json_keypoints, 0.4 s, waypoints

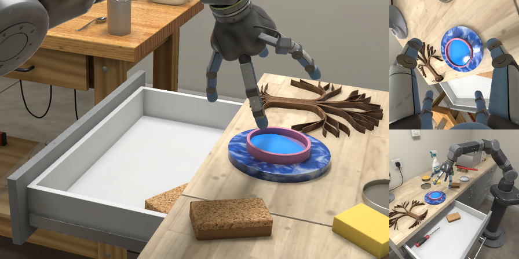R 695 124 1051, 48 9 -87, -74 58 -35, 150, tips 0 -86 147, 86 0 146, 0 86 147, -86 0 147. Camera 138 -700 1433, 42 80 -43, 89 -45 4
{"arm": {"points": [637.4, 113.1, 1155.8, 757.7, 74.4, 1080.4, 632.5, 173.5, 1021.7], "thumb": [0.0, -85.7, 146.7], "index": [85.9, 0.1, 146.5], "middle": [-0.4, 86.4, 146.8], "ring": [-86.3, -0.4, 147.0]}}

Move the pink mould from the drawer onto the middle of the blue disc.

{"arm": {"points": [618.6, 109.3, 1177.1, 738.7, 70.8, 1101.6, 613.4, 169.9, 1043.2], "thumb": [0.0, -85.6, 146.8], "index": [85.8, 0.1, 146.5], "middle": [-0.4, 86.3, 146.9], "ring": [-86.2, -0.4, 147.1]}}
